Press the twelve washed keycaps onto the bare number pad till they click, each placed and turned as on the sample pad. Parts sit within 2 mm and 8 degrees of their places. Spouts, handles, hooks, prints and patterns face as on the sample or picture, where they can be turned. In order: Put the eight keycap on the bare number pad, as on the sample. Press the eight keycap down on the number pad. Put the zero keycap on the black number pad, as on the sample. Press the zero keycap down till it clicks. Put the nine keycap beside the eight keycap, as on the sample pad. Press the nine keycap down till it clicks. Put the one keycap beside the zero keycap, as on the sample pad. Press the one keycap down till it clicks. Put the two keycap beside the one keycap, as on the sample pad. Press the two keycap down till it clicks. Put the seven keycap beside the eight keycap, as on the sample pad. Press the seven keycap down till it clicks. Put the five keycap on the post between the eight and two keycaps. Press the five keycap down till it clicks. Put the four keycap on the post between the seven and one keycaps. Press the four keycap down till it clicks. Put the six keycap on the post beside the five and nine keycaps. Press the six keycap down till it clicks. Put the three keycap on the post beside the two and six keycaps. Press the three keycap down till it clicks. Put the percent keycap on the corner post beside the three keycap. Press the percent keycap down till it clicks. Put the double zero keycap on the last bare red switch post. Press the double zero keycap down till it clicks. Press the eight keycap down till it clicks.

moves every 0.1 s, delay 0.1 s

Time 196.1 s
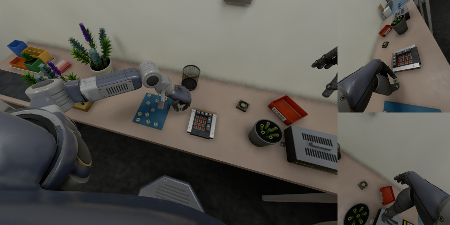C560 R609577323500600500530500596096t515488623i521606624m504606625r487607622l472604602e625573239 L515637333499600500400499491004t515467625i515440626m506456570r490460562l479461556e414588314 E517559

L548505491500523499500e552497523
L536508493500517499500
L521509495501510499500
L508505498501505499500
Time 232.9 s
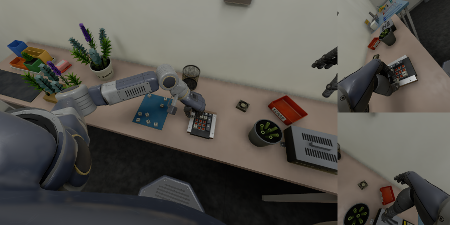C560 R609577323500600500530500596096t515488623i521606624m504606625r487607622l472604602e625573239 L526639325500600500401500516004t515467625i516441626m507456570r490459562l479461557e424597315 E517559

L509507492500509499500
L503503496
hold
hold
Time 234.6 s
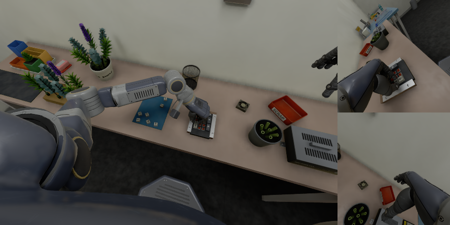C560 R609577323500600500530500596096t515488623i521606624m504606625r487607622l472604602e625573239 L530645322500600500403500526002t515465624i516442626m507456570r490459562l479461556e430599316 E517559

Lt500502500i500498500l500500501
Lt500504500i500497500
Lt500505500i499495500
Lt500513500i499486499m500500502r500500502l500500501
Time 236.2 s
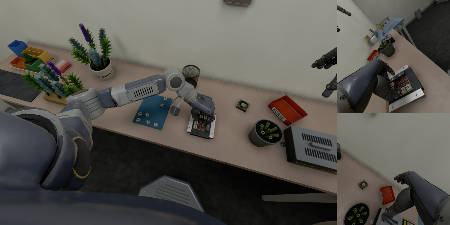C560 R609577323500600500530500596096t515488623i521606624m504606625r487607622l472604602e625573239 L536639322515599496405515527026t515482624i515425625m507456574r490460566l479461559e430601314 E517559

L499500499500500499500
hold
hold
hold
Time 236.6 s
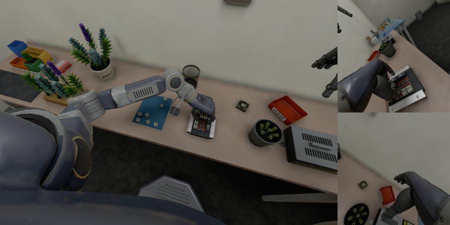C560 R609577323500600500530500596096t515488623i521606624m504606625r487607622l472604602e625573239 L536639322516599496405517527026t515482624i515425625m507456574r490460566l479461559e430602314 E517559

hold
L500503498
L500507498
L500508498
L499508499
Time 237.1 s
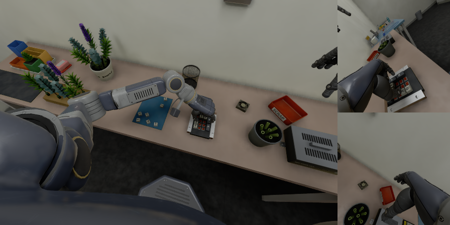C560 R609577323500600500530500596096t515488623i521606624m504606625r487607622l472604602e625573239 L537641321516599496405517527026t515482624i515425625m507456574r490460566l479461559e430603313 E517559

L499509499
L499512499
L499516499
L500519499
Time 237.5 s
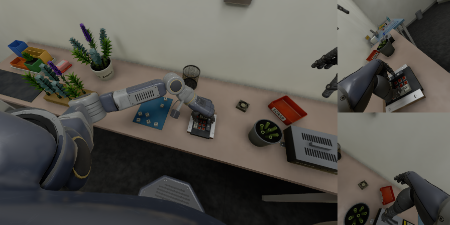C560 R610577323500600500530500596096t515488623i521606624m504606625r487607622l472604602e625573240 L537643322516599496405517526025t515480624i515425625m507456574r490460566l479461559e431604313 E517559

L501520499t499503501
L501521499
L501521498t499504502
Lt498505503
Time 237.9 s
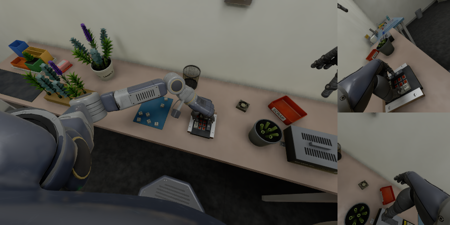C560 R610577323500600500530500596096t515488623i521606624m504606625r487607622l472604602e626573241 L537643323515599497405515526023t516479622i515425625m507456574r490460566l479461559e432604314 E517559

Lt498506503
Lt498507503
L501519498t498502502i500505500
L501506498t499493501i500511500
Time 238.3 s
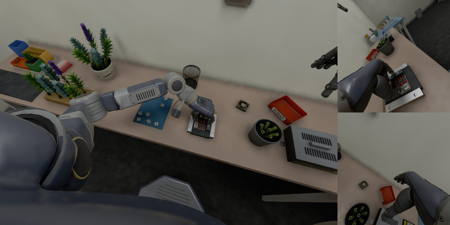C560 R610577323500600500530500596096t515488623i521606624m504606625r487607622l472604602e626573241 L537643323514599497405515526023t516479623i515425625m507456574r490460566l479461559e432603315 E517559

L500492498t499500500i500504499r500500499e497498500
L494484502499501498500t500497500i501504499m500500498r500500498l500500498
L484481507500501499500t500496499i501503499m500500497r500500497
L470485514501501501500t500496500i500504500l500500498
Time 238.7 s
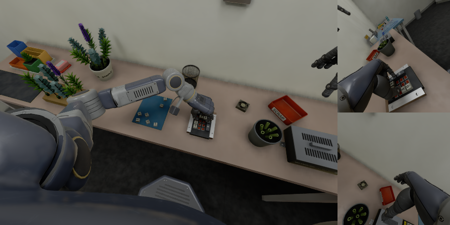C560 R609578323500600500530500596096t515488623i521606624m504606625r487607622l472604602e624573239 L534639322514599495405515527017t515476624i516432625m507456573r490460565l479461558e430601314 E517559

L458490522502502503500t499499501i499500501m500501502r500500502l500500502
L453496526501502504500t499498501i499501501e477490496
L453500527501502504500t500499500i500501500l500500502e478489496
L454503527501503505500t501496499i501505499m500500499r500499498l500500499e482491495
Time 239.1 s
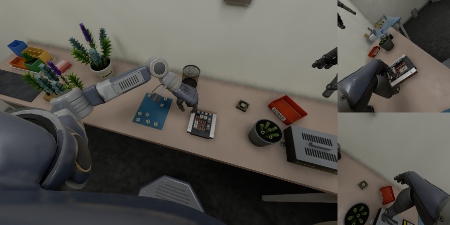C560 R610577323500600500530500595096t515488623i521606624m504606625r487607622l472604602e625573240 L520635331510599497405511529013t515473625i515434626m507457573r490460566l479461559e421598313 E517559

L455506526502503505500t500498500i500501500m499499501r499500500l500501500e485492495
L456512525502502505500e487494495
L458516523501502505500r500500501l500500501e490496496
L470517516501502503500
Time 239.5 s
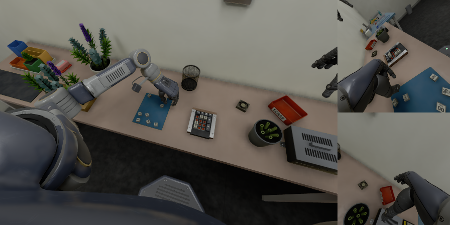C560 R609577323500600500530500596096t515488623i521606624m504606625r487607622l472604602e625573239 L497640344503600499406503533010t515471624i515436626m506456574r490460566l479461559e413595309 E517559

L484516508501501502500
L494510502
hold
hold
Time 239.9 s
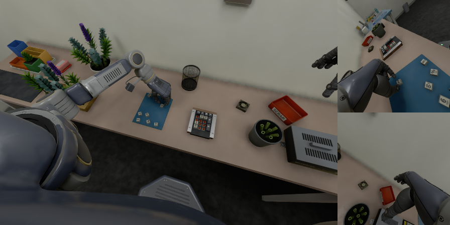C560 R610577323500600500530500596096t515488623i521606624m504606625r487607622l472604602e625573239 L491645348500600500406500535010t515471625i515435626m506456574r490460566l478461560e412596308 E517559

hold
hold
L500501499
L499504498
L499506498
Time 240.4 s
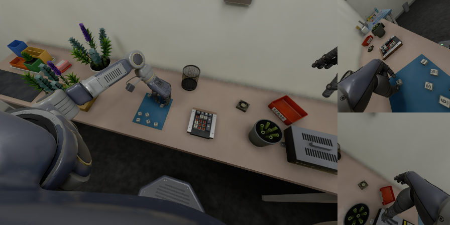C560 R610577323500600500530500596096t515488623i521606624m504606625r487607622l472604602e625573239 L491645348500600500406500535010t515471625i515435626m506456574r490460566l478461560e412596308 E517559

L499507499
L500507499
L500505499
hold
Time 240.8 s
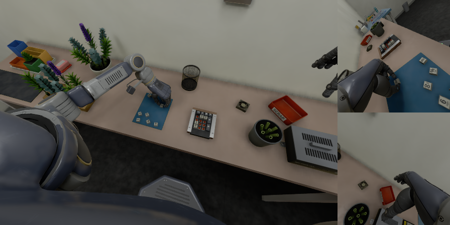C560 R610577323500600500530500596096t515488623i521606624m504606625r487607622l472604602e625573239 L491649348500600500406500535010t515471625i515435626m506456574r490460566l478461560e412597307 E517559

hold
L499500499
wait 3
Lt500494500i500506500
hold
Lt500494500i500506500
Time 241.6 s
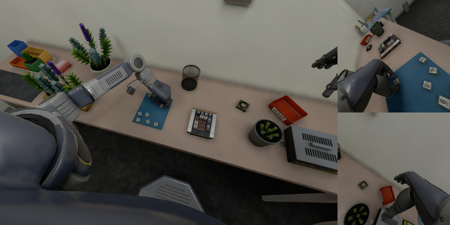C560 R610577323500600500530500596096t515488623i521606624m504606625r487607622l472604602e625573239 L490649348500600500406500535008t515470625i515436626m506456574r490460566l478461560e412598307 E517559

Lt500498499
Lt501496498i501505498m500500498r500500499l501500498
Lm500500497r500500497
L501494498500497500500t501493499i501506499l501500497
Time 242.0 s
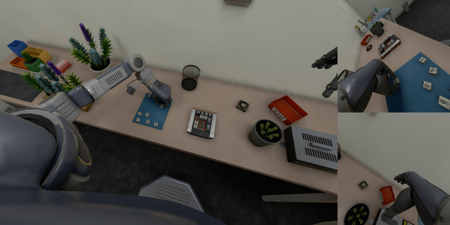C560 R610577323500600500530500596096t515488623i521606624m504606625r487607622l472604602e625573239 L491649348500600500406500535004t515467625i515440626m506456574r490460566l479461559e412598307 E517559

L505482496500494500500t500494499m500500497
L511475492500488500500t500494499r500499498l500499498e493494499
L519476487500479500500e492496496
L524481484500474500500e494500495
